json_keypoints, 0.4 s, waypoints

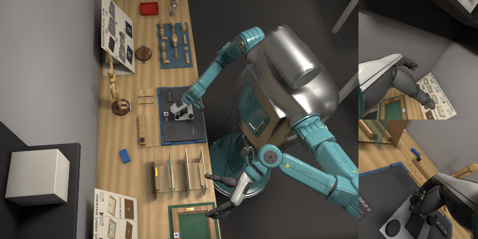R 383 -241 54, -1 0 -100, 100 -9 -1, 16, tips 15 24 125, 16 67 126, 7 45 69. L 510 309 609, 79 -37 -49, -37 -92 11, 96, tips 15 12 123, 21 -106 124, 4 -106 125. Base. Camera 705 472 1591, -19 -40 -90, -92 38 3
{"right": {"points": [383.3, -240.9, 174.0, 364.5, -239.5, 54.1, 400.8, -242.8, 54.0], "thumb": [14.8, 24.4, 124.6], "index": [16.1, 67.2, 125.9], "middle": [6.9, 44.6, 69.4]}, "left": {"points": [415.4, 353.9, 667.7, 488.6, 255.8, 614.9, 531.2, 362.9, 602.4], "thumb": [15.2, 12.0, 123.1], "index": [21.2, -105.6, 124.2], "middle": [4.1, -106.2, 125.3]}, "base": [0.0, 0.0, 0.000]}

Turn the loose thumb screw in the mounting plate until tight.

{"right": {"points": [383.4, -240.6, 174.0, 371.2, -239.7, 54.1, 394.3, -241.8, 54.0], "thumb": [1.2, 34.7, 124.0], "index": [29.9, 58.0, 125.1], "middle": [6.9, 44.6, 68.7]}, "left": {"points": [415.6, 354.1, 667.8, 488.8, 256.1, 614.8, 531.2, 363.2, 602.1]}, "base": [0.0, 0.1, 0.000]}
